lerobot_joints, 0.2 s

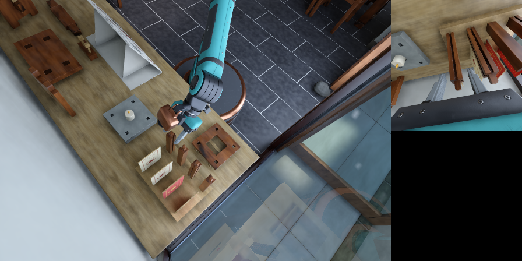R joints -60 -5 106 -27 52 50, 453 523 191, 54 22 -81, -37 93 0, 50. Camera 561 812 919, -25 -35 -90, -93 34 12
{"j1.pos": -60.3, "j2.pos": -4.6, "j3.pos": 105.8, "j4.pos": -27.3, "j5.pos": 52.4, "j6.pos": 50.3, "grip.pos": 46}

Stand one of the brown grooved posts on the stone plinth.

{"j1.pos": -59.9, "j2.pos": -4.1, "j3.pos": 106.2, "j4.pos": -27.6, "j5.pos": 51.4, "j6.pos": 50.4, "grip.pos": 46}
